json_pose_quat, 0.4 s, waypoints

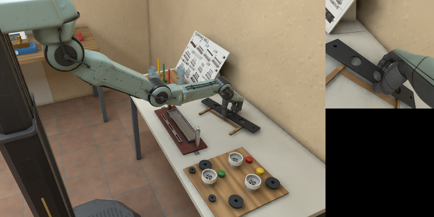R 851 74 25, 0 0 -100, 97 25 0, 52, tips 19 20 149, 31 91 150, 8 91 150, -14 49 75. Base. Camera 54 -868 898, 32 75 -58, 92 -40 -2
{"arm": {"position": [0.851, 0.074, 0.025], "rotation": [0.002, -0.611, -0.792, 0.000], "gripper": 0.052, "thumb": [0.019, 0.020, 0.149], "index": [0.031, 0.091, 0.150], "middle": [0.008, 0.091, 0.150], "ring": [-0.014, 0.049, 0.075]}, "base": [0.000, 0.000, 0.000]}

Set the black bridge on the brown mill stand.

{"arm": {"position": [0.843, 0.074, 0.069], "rotation": [0.000, -0.617, -0.787, -0.002], "gripper": 0.038, "thumb": [0.021, 0.045, 0.144], "index": [0.030, 0.077, 0.148], "middle": [0.007, 0.078, 0.147], "ring": [-0.014, 0.050, 0.071]}}
